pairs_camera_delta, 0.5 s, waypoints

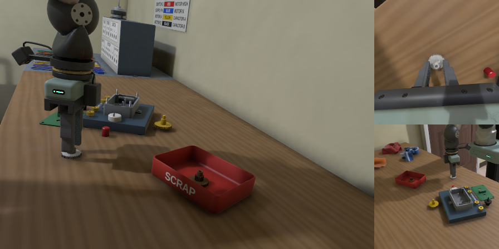R -211 32 532, -14 94 32, 1 -32 95, 24. Camera 256, 14 -94 -32

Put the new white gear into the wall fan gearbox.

position x=+0 y=+0 z=+0 grip=-24
